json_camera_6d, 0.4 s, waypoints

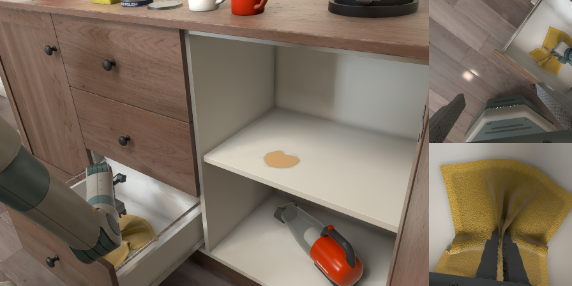R -337 323 1312, 6 87 49, 79 26 -56, 8. L -679 -65 1036, 6 87 48, 99 -11 7, 128. Camera 912, -6 -87 -49
{"right": {"position": [-0.337, 0.323, 1.312], "rotation": [0.613, -0.424, 0.666, 0.787, 0.259, -0.560], "gripper": 0.008}, "left": {"position": [-0.679, -0.065, 1.036], "rotation": [-0.115, -0.476, 0.872, 0.991, -0.111, 0.070], "gripper": 0.128}}

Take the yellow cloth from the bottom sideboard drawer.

{"right": {"position": [-0.333, 0.295, 1.299], "rotation": [0.608, -0.469, 0.640, 0.787, 0.252, -0.563], "gripper": 0.004}, "left": {"position": [-0.679, -0.065, 1.036], "rotation": [-0.115, -0.477, 0.872, 0.991, -0.111, 0.070], "gripper": 0.128}}
